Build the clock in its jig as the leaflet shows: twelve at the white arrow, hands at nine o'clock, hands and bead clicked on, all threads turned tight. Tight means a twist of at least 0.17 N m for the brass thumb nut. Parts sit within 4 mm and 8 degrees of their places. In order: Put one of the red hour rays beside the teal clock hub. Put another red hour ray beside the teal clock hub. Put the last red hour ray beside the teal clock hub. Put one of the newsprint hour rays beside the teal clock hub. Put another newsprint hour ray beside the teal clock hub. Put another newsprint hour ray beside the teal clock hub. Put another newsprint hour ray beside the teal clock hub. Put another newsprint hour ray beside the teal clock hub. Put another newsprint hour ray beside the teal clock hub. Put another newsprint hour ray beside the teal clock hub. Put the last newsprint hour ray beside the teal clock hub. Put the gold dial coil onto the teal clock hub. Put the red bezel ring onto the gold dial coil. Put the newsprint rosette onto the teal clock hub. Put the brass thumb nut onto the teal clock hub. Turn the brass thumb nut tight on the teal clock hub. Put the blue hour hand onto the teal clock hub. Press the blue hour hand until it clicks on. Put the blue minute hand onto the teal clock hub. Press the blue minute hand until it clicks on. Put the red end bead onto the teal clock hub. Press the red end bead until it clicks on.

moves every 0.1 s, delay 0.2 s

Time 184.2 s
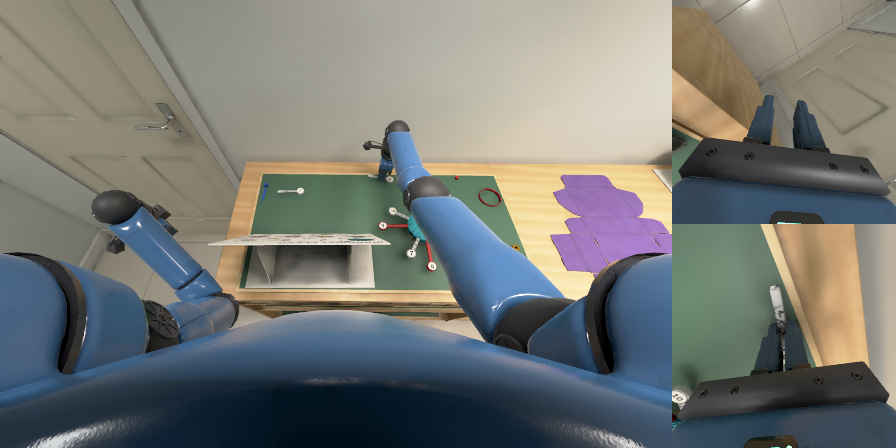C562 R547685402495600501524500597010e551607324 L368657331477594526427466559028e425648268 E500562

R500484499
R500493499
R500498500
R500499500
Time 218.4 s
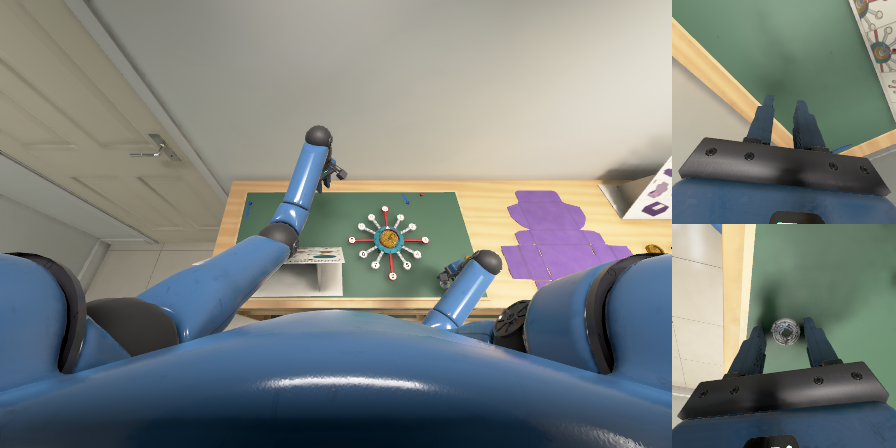C562 R602715299490599496462500593050e551652245 L487673381500600500424500435028e463628306 E500562

hold
R499499500500500500460
R500499500500500500460
R500500499500500500460
hold
R500500500500500500460
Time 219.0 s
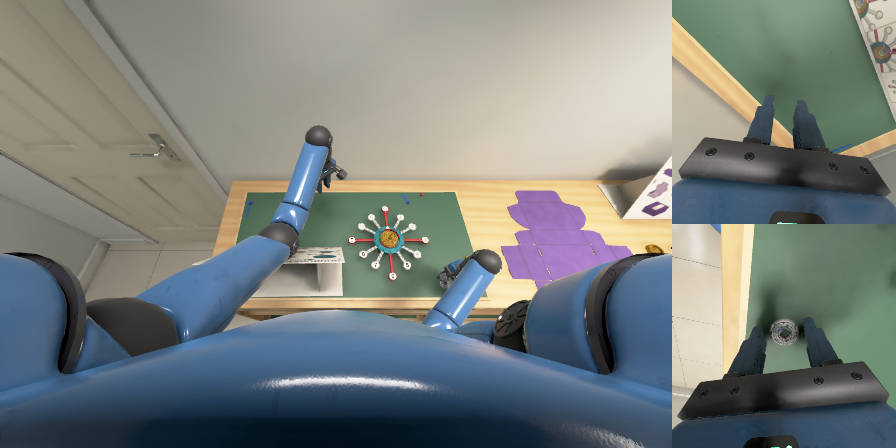C562 R602715299490599496462500593050e551652245 L487673381500600500424500435028e463628306 E500562

hold
R500494500
R500484500
R496476504500503499500
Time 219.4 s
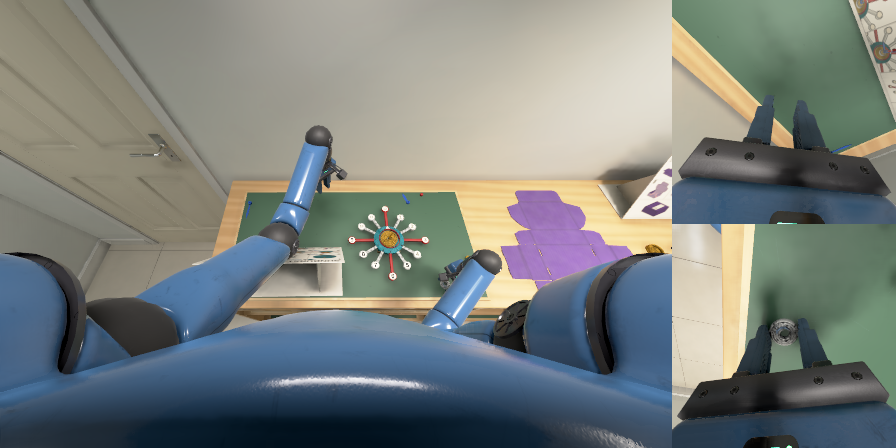C562 R602715299490599496462500593036e551652245 L487673381500600500424500435028e463628306 E500562

R489474510500508499500
R479478518499514499500
R469486527499520498500
R464489533500524498500
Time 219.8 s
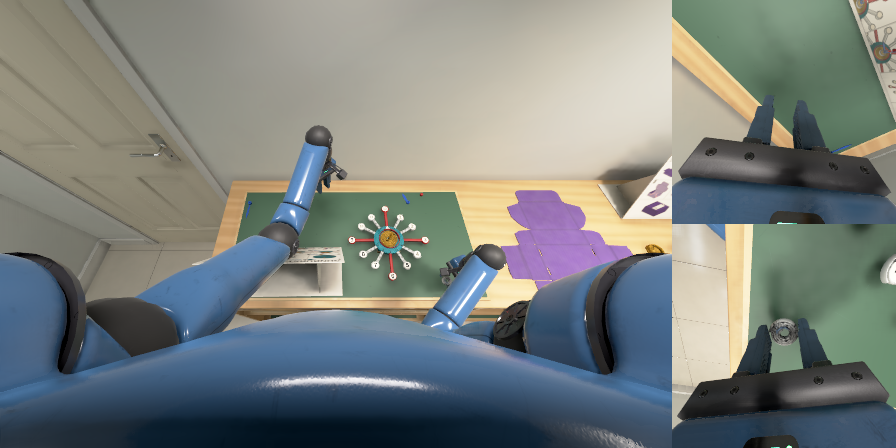C562 R600706301492600497468500595036e550652244 L487673381500600500424500435028e463628306 E500562

R462486535500526499500
R461483536501527500500
R459483536501527500500
R457483535501527500500
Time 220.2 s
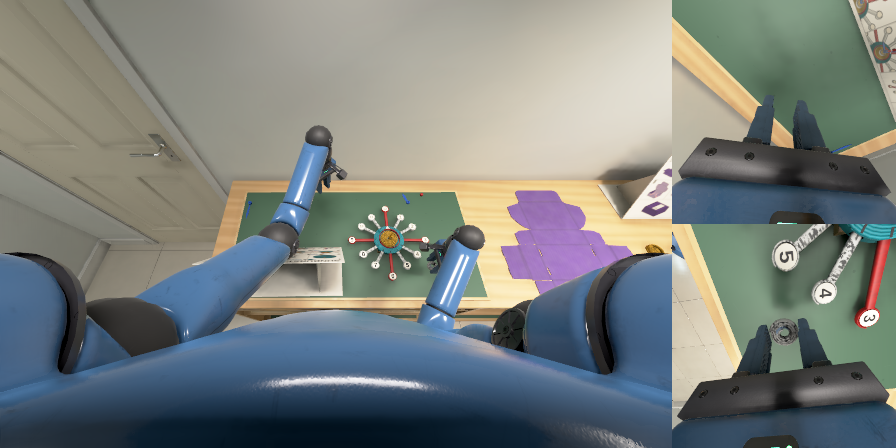C562 R585700314494600498502502600036e552652245 L487673381500600500424500435028e463628306 E500562

R457482536502528501500
R459481534502528502500
R463480530502526502500
R469486524502521502500
